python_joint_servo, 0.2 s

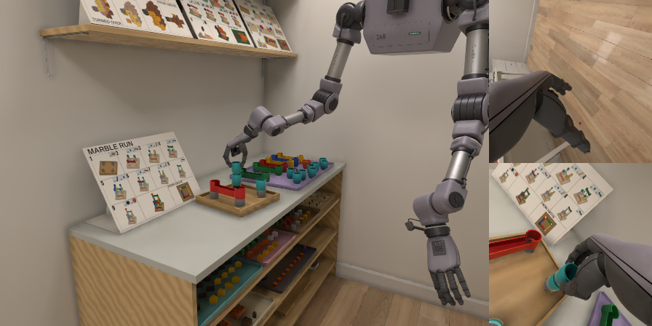R joints 2 13 77 -18 -57 60, 458 -450 874, -1 0 -100, 63 -77 -1, 32, tips 15 23 124, 22 69 125, 5 70 125, -12 43 56, -28 40 51. L joints 8 9 39 147 37 -152, 323 352 661, -39 37 -84, -91 -28 31, 96, tips 15 12 123, 26 -105 124, 5 -106 125, -16 -106 122, -40 -102 103. Torso joints 636. Base. Camera 1304 647 1224, -61 -75 -24, -78 63 0
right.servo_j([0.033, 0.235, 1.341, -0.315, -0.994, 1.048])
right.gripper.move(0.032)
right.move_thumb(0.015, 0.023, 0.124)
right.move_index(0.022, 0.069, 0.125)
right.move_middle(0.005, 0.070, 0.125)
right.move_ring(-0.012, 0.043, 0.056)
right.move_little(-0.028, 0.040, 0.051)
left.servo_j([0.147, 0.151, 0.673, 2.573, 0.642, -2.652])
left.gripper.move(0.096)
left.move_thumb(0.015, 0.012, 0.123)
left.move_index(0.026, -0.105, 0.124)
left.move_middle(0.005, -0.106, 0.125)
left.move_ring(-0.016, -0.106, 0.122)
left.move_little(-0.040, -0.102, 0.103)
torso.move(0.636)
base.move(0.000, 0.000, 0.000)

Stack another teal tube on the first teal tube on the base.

right.servo_j([0.037, 0.230, 1.310, -0.327, -0.968, 1.059])
right.gripper.move(0.017)
right.move_thumb(0.017, 0.042, 0.119)
right.move_index(0.022, 0.059, 0.122)
right.move_middle(0.005, 0.062, 0.122)
right.move_little(-0.027, 0.040, 0.051)
